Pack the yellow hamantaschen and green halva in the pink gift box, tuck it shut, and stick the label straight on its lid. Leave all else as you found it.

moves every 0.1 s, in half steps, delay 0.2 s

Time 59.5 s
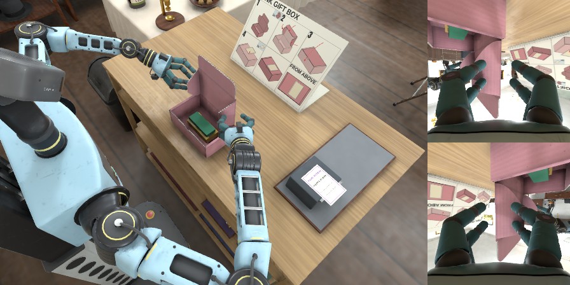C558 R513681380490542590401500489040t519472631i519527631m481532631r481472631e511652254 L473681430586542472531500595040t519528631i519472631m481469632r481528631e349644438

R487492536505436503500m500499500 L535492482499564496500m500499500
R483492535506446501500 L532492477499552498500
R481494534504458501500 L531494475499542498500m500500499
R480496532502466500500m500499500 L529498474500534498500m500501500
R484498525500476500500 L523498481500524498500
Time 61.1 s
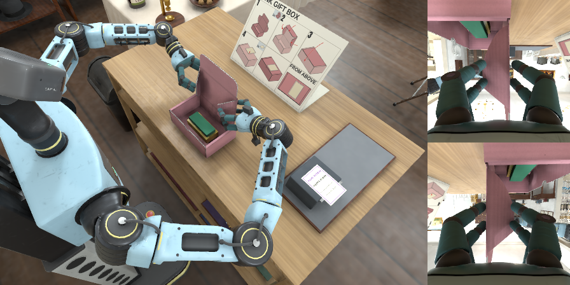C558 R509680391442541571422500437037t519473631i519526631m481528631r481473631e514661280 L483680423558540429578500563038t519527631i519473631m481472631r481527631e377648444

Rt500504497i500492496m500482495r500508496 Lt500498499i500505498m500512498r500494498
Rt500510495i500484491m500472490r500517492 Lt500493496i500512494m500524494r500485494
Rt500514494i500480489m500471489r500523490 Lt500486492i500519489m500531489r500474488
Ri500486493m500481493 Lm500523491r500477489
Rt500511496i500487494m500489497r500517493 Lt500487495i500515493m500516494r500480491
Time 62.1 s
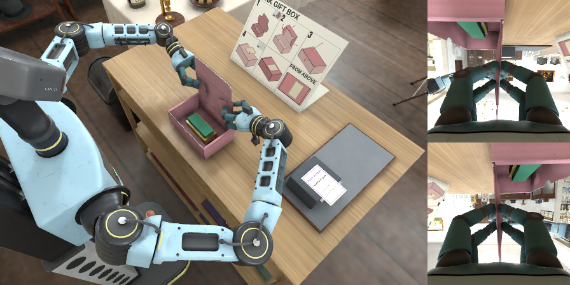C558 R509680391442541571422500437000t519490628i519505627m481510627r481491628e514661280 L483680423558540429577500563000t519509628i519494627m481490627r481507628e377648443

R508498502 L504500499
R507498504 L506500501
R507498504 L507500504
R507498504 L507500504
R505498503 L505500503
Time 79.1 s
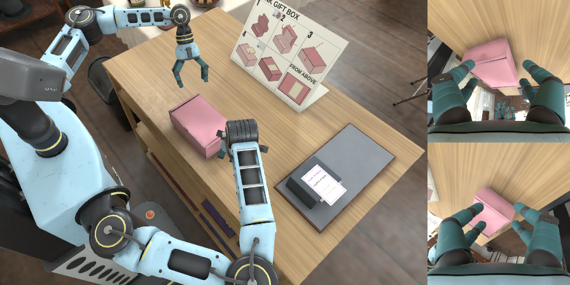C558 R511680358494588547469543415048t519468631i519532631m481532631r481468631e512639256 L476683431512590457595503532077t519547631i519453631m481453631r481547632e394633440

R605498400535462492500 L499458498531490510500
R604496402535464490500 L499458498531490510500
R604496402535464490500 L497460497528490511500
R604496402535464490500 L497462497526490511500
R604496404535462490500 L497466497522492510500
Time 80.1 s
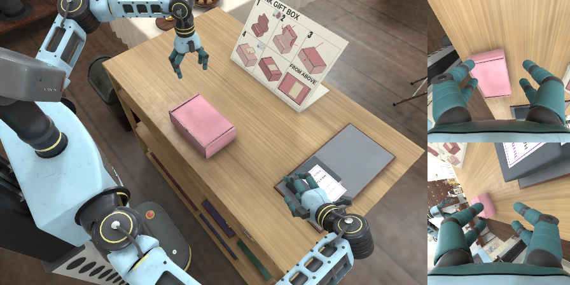C558 R553678319469560574513580441048t519468631i519532631m481532631r481468631e503645240 L476668431503600493589501545077t519547631i519453631m481453631r481547632e398619436

R530496470
L496494501
hold
hold
hold
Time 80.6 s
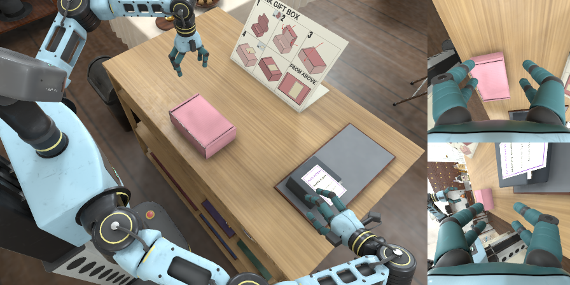C558 R564678309460550577523586455048t519468631i519532631m481532631r481468631e510646252 L476666431500600499588500547077t519547631i519453631m481453631r481547632e399617434

hold
hold
R498498501500500498500
L496500501
L495500503
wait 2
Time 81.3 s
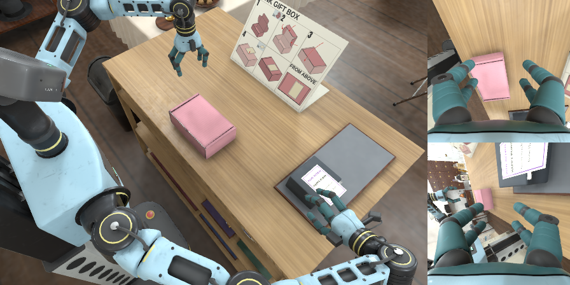C558 R564678309460551576523586455048t519468631i519532631m481532631r481468631e511646253 L476666431500600499588501547077t519547631i519453631m481453631r481547632e399617434

hold
hold
B501494504
B502482512
R499500498 B503468522
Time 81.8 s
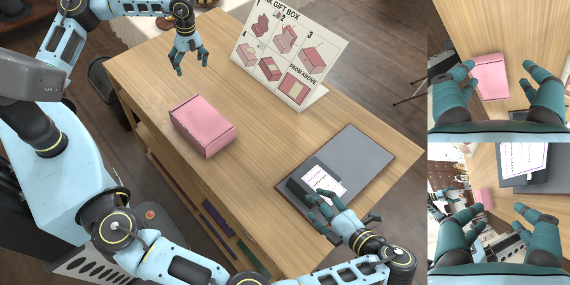C558 R564678309460551577524586455048t519468631i519532631m481532631r481468631e511646253 L475666431500600499588500547077t519547631i519453631m481453631r481547632e399617434

B504457530
B505449535
B506445537
B506446536
B506451533
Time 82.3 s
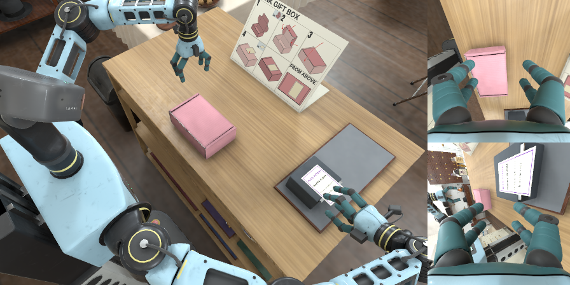C558 R579678311453551572528586458048t519468631i519532631m481532631r481468631e528646250 L478666423500600499583500556077t519547631i519453631m481453631r481547632e401617421

B505460528
B503471520
B501485511
hold
hold
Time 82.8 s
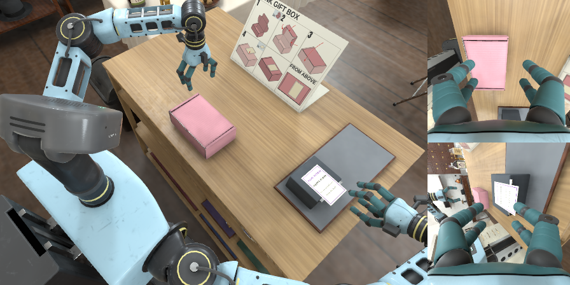C558 R595678314446551567532586461048t519468631i519532631m481532631r481468631e552646248 L483666416500600499577501564077t519547631i519453631m481453631r481547632e406617404

hold
hold
hold
hold
hold
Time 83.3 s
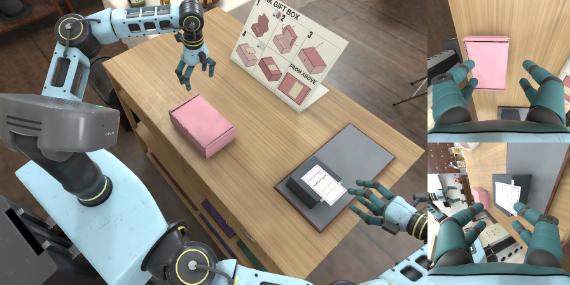C558 R594678314446551567532586461048t519468631i519532631m481532631r481468631e553646248 L482666416500600499577501564077t519547631i519453631m481453631r481547632e407617403

hold
hold
hold
R496502499t500501500i500499500m500499500r500501500
R493516502t500512500i500488500m500488500r500511500
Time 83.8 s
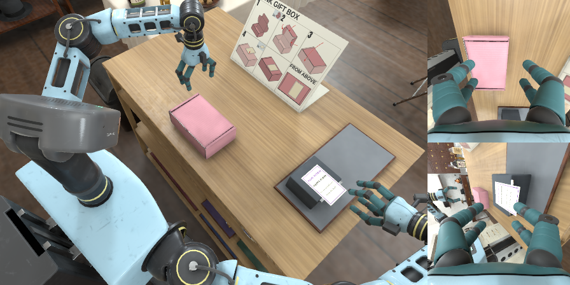C558 R594678314446551567532586461048t519468631i519532631m481532631r481468631e553646248 L482666416500600499577500564077t519547631i519453631m481453631r481547632e407617403

R490534508t500504500i500497500m500497500r500503500
R489552512t500505499i500491498m500491498r500509499
R488564516t500504500i500495500m500495500r500504500
R485566517500500502500t500504500
R483560520t500504501i500497501m500497501r500503501
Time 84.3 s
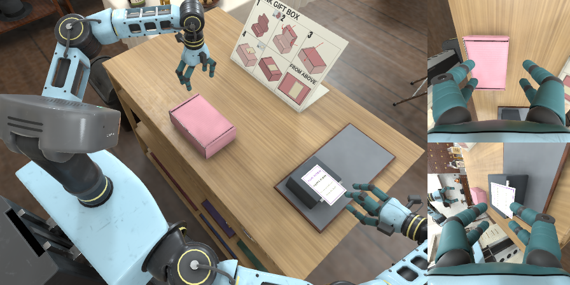C558 R593683315445551567532586461034t519475630i519525630m481525631r481475630e553648248 L482666416500600499577500564077t519547631i519453631m481453631r481547632e407617403

R478544523t500503499i500495499m500495499r500505499
R475530527t500510497i500485495m500484495r500516495
R473518526500500498500t500503499i500495499m500495499r500504499
R473510526t500499501i500503501m500503501r500497501
hold
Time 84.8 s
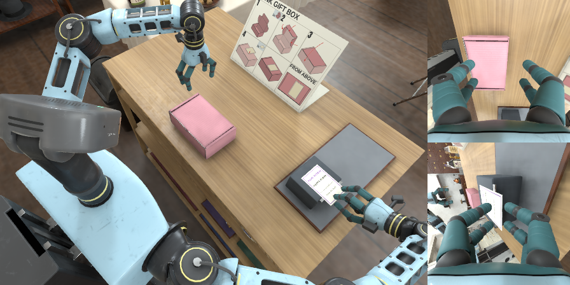C558 R590694320445550567531587461014t519484629i519514629m481514629r481486629e553652249 L482666416500600499577501564077t519547631i519453631m481453631r481547632e407617403

R487502511r500495502
hold
R496498501
Rt500499500
hold
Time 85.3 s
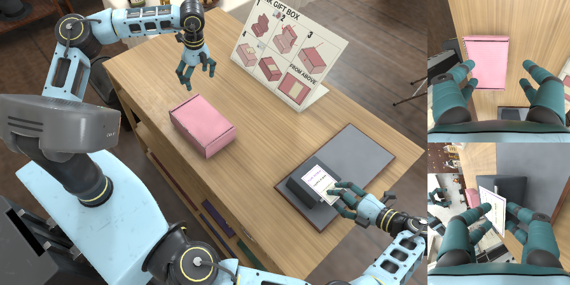C558 R587695323445550567532586461023t519480631i519520631m481519631r481480631e552652248 L482666416500600499577500564077t519547631i519453631m481453631r481547632e407617403

hold
hold
hold
R496498501
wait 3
Rt500504500i500495500m500495500r500505500
hold
Rt500504500m500495500r500505500
Rt500504500i500495500m500495500r500505500
Rt500504500i500495500m500495500r500505500
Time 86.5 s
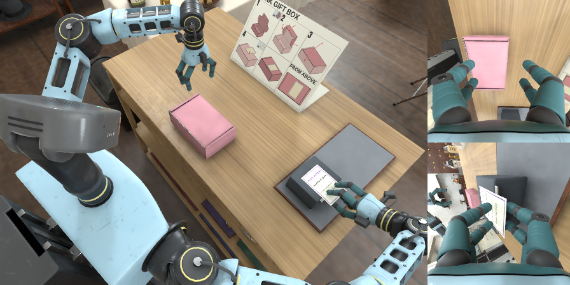C558 R587695323445550567532586461018t519482631i519517631m481517631r481483631e552652248 L482666416500600499577500564077t519547631i519453631m481453631r481547632e407617403

Rt500504500m500495500r500505500
Rt500504500i500495500m500495500r500505500
Rt500504500i500495500m500495500r500505500
Rt500504500m500495500r500505500
Rt500504500i500495500m500495500r500505500
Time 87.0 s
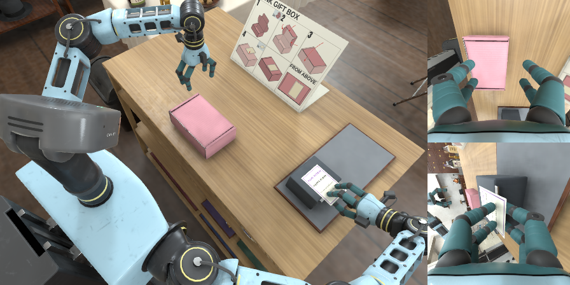C558 R587695323445550567532586461007t519488631i519511631m481510631r481490631e552652248 L482666416500600499577500564077t519547631i519453631m481453631r481547632e407617403

Rt500505500m500500499r500500499
Rt500502499i500496498m500495498r500505498
Rt500506497i500489494m500488494r500513494
Rt500510494i500482490m500481490r500520490
Rt500511494i500482490m500481490r500520489
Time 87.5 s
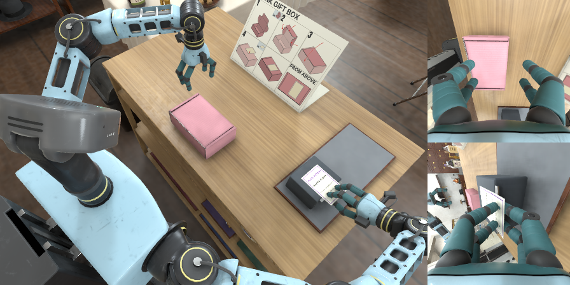C558 R587695323445550567532587461000t519492631i519507632m481508631r481492631e552652248 L482666416500600499577500564077t519547631i519453631m481453631r481547632e407617403

Rr500520489
R498500500500500500500m500483491
Rr500519490
hold
R498498500 Lt500494500i500507500m500505499r500496499
R498490500 Lt500488500i500513500m500511499r500490499
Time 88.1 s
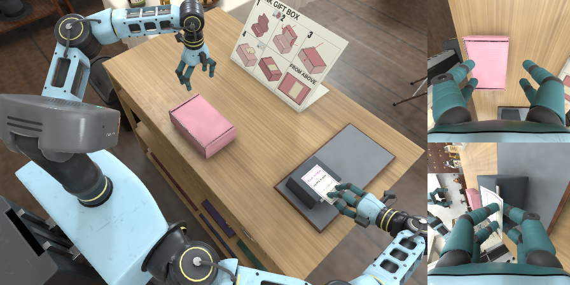C558 R587694323445550567532587461000t519493630i519505630m481505630r481493631e552652248 L482666416500600499577500564077t519547631i519453631m481453631r481547632e407617403

R498478500 Lt500488500m500511500r500489500
R496468501 Lt500495500i500505500m500506500r500489500
R495458503 L496498499t500496500i500504500m500505500r500495500
R492446506 Lt500499500i500501500m500501500r500499500
R488438507 Lt500494499i500509499m500508499r500494499
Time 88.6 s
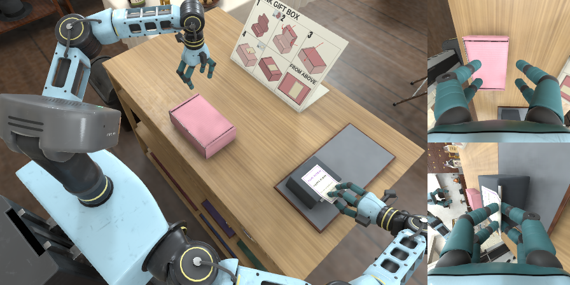C558 R587693324445550566532586461000t519494629i519506631m481506631r481494631e552651248 L483666416500600499577501564055t519535631i519464631m481463631r481537631e407617403

R485432509t500506497i500481489m500478488r500514492 Lt500499500i500502500m500503500r500498500
R483432512t500507497m500476486r500512494 Lt500494499i500509499m500509499r500490499
R479424518500504500500i500481489 Lt500501500i500498500m500499500r500501500
R470416523500510500500 L498502501
R441434537498524500500m500478487r500513493 Li500496501m500497501
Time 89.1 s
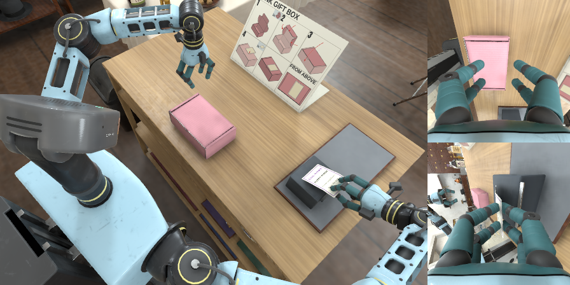C558 R585682325445550567532586461000t518495629i519506631m481508632r481497629e552648245 L482665416500600499577500564046t519532631i519469631m481468631r481532631e407617403

R411460552496536501500
R387484565494546501500
R377496571494552501500
R375500574496554501500
R372502576496554501500
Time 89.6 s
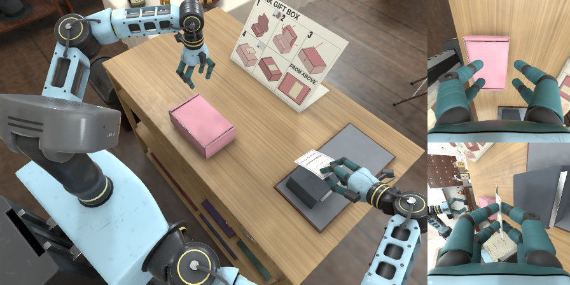C558 R574672334457553574525585454000t518495629i519506631m481507632r481497630e548645234 L482666416500600499577501564049t519532631i519467631m481467631r481533631e406617403

R372502576498554501500
R370500577498552501500
R368498577498552501500e528496552 L496498499e502502500
R367496578498552501500e544494589
R371496579498552500500t500507497m500477487r500512494 L496500499
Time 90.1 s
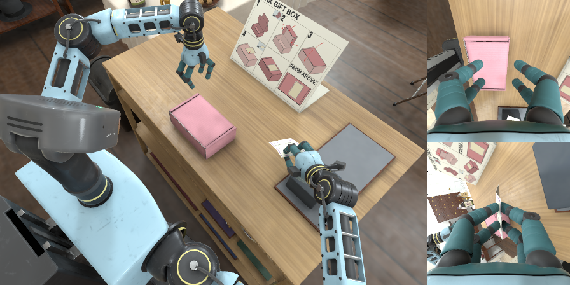C558 R551673349487557581505582443000t518495629i519506631m481507632r481497630e545644229 L482666416500600499577501564049t519532631i519467631m481467631r481533631e407617403

R373496580500554500500
R375496580500556500500
R377494581500556500500e510498735
R375496580498556500500e475492753 L496498499
R373498580496556499500e442490751
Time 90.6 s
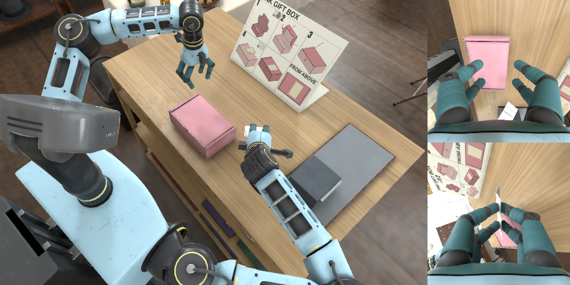C558 R527674364515561578485579441000t518495629i519506631m481507631r481496630e554644254 L482666416500600499577500564049t519532631i519467631m481467631r481533631e406617403

R371500579496556499500e406490740
R372502577494556499500e376478717
R377502573494552499500e355456685
R385502566494548499500e348440648 L497498497
R405502553496540499500e365440605 L497498497502500500500
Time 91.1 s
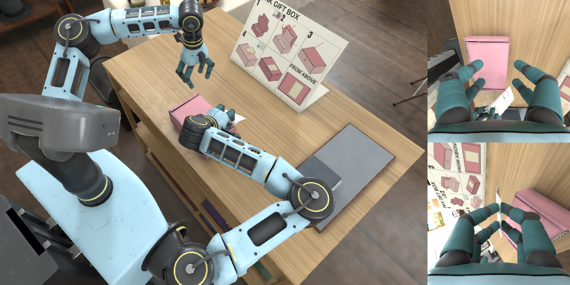C558 R504674381542563565463578449000t518495629i519506630m481507631r481496630e543642301 L481666416500600499577500564049t519532631i519467631m481467631r481533631e406617403

R428502540496530499500e388448569
R457502522498520500500e429470538
R479500509e463484518
hold
hold
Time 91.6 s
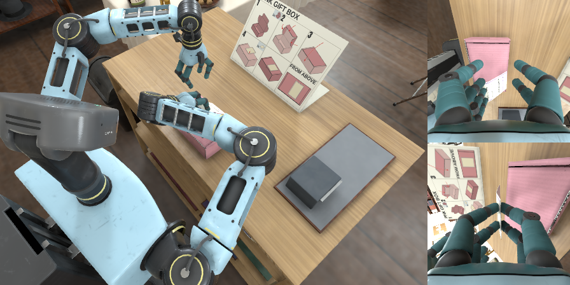C558 R486675391558564550452577458000t518494629i519506630m481507631r481496630e518631323 L481666416500600500577500564049t519532631i519467631m481467631r481533631e406617403

Rt500506498i500481489m500477486
hold
hold
hold
Rt500507497r500512495 L503498495
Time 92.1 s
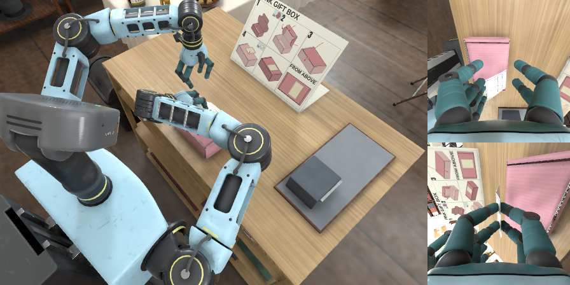C558 R485675392559564549451577459000t518494630i519505630m481507631r481496630e516631323 L481666416500600500577500564049t519532631i519467631m481467631r481533631e406617403

R503500495
L503498495
Rm500476485
hold
hold
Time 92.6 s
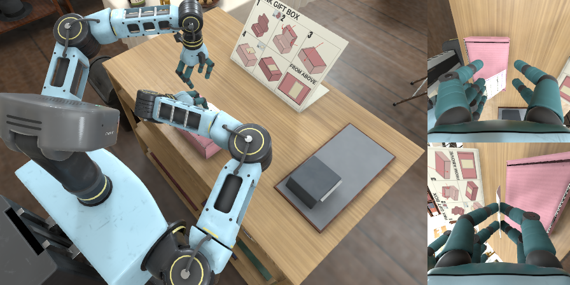C558 R486675392559564549451577459000t518494630i519505630m481506631r481495630e517631323 L481666416500600500577500564049t519532631i519467631m481467631r481533631e406617403

R499508496501502502500 L511508490t500496501i500505500m500505500r500496501
R499516494505502503500 L520516484
R500524492505502505500 L537530476t500495500i500505500m500505500r500495500
R499528494503502503500 L549540469t500495500i500506500m500505500r500495500
R499528494 L559550463t500494500i500506500m500505500r500494500
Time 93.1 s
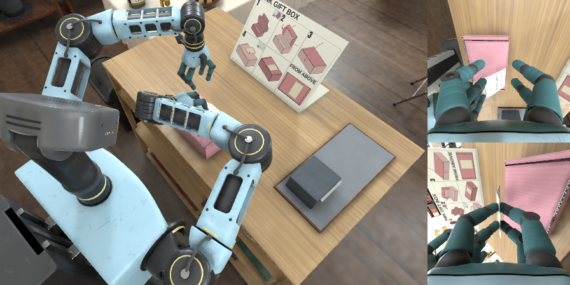C558 R486677391559564549450577460000t518494630i519505630m481506631r481495630e517631323 L483667415500600500577500564042t519529631i519470631m481470631r481530631e407617403

R497528495 L561554460500500498500i500506500m500506500r500495500
R494528492 L555556460t500495500i500506500m500506500r500495500
R490528489 L545556462t500494500i500506500m500506500r500494500
R489526487 L529554464t500494500i500506500m500506500r500494500
R489524487 L516552467t500494500i500506500m500506500r500495500
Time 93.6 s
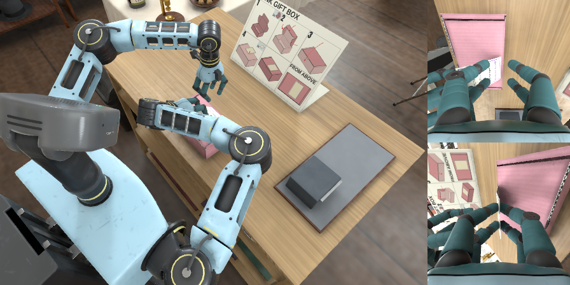C558 R485682391559564549449577461000t518494630i519505630m481506631r481495630e517634324 L494677408500600500577500564027t519522631i519478631m481478631r481523631e417620402

R489524487 L505550470t500494500i500506500m500506500r500494500
R488526489 L498546475t500494500i500506500m500506500r500494500
R488526489 L494546476t500494500i500506500m500506500r500494500
R490526489 L493542478t500494500i500506500m500506500r500494500
R490524489 L493538480t500494500i500506500m500506500r500494500
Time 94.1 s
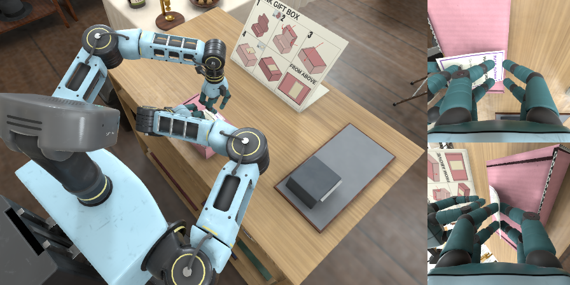C558 R483688389559564549449577461000t518494630i519505630m481506631r481495630e516637325 L497688403500600500577500564009t519512631i519487631m481486631r481515631e421624402

R492524490 L494532482t500494500i500506500m500506500r500494500
R494518492 L497520487i500505500m500506500r500494500
L498510491t500498499i500502499m500502499r500498499
Lt500495498i500508497m500506498r500494498
Lt500496498i500507497m500505498r500495498
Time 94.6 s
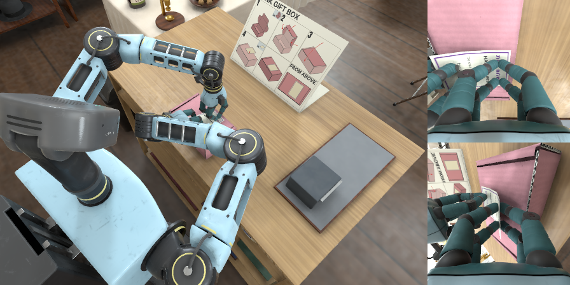C558 R481692387559564549449577461000t518494630i519505630m481506631r481495630e515639325 L496694400500600500577500564000t519506632i519492632m481494632r481508632e420626403

Lt500495498i500508497m500506498r500494498
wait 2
L499502498t500496498i500507497r500495498
L499506498i500506497
Lm500505498
Lt500497498
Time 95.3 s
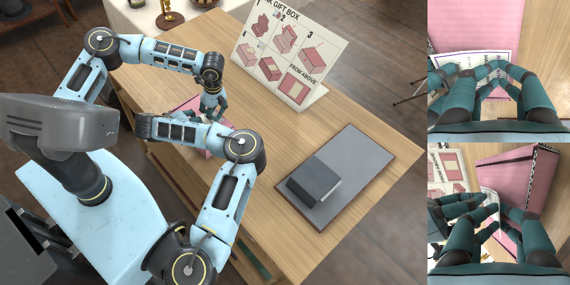C558 R481693387558564549449576461000t518494630i519505630m481506631r481495630e515639326 L496695399500600500577500564000t519505631i519493632m481494631r481507631e420627403

Lt500491495i500515492m500513492r500487493
Lt500485491i500524486m500522486r500478487
Lt500483491i500526484m500525485r500475485
Li500526484m500524485
Rt500505498i500485492m500482489r500509496
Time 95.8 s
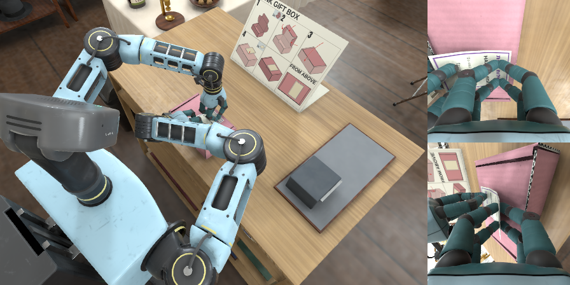C558 R481693387558564549449576461000t518494630i519505630m481506631r481495630e515639326 L496695399500600500577500564000t519504630i519494631m481495630r481506631e420627403

Rt500502500i500495498m500493497r500503499 L500504498
Rt500499500i500501500m500501500r500499500 L500506498
Rt500497500i500503500m500503500r500497500
Rt500495500i500505500m500505500r500495500
Rt500490500i500509499m500510499r500489500 Lt500490495i500518491m500516492r500484492
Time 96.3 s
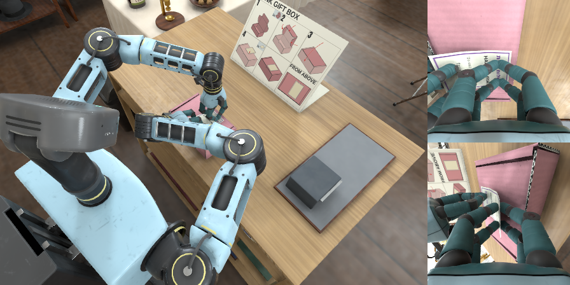C558 R481693387559564549449577461000t518493630i519507631m481507632r481494631e515639326 L496695399500600500577500564000t519504630i519494631m481496630r481506630e420627403

Rt500493501i500508500m500511499r500491500 L500508498t500496498i500508496m500506497r500495497
Ri500505500m500509499r500494500 Lt500499499i500505498m500502498r500498498
Rm500506499 Lt500492496i500513493m500512493r500489494
L499506496t500486492i500523487m500521487r500480488
Lt500484491i500526484m500524485r500476486
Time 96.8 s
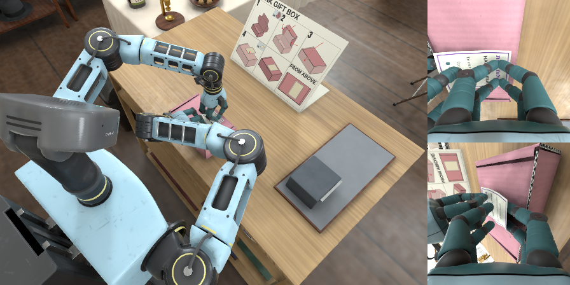C558 R482693387559564549449577461015t518484631i519515631m481518631r481484631e515639326 L496695399500600500577500564000t519505630i519493631m481494630r481507630e420627403

Li500525485m500523486
Rm500501500 Lt499484492i500525485
Rm500499500 L500506498m500523486
Li500526485m500524486
Rm500498500 Lt500484492
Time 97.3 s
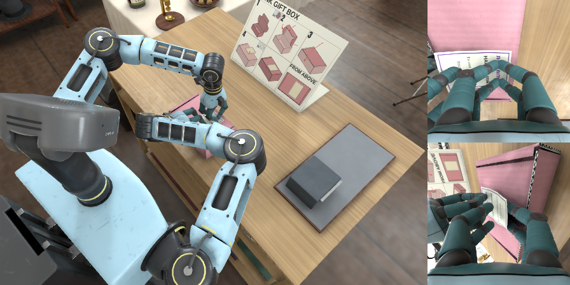C558 R482693387559564549449577461015t518484631i519515631m481519631r481484631e515639326 L496695399500600500577500564000t519504630i519494630m481496630r481506630e420627403

R497498495
R488496489m500499500
R478492480m500499500
R468490470
R468490461500500502500e489484503
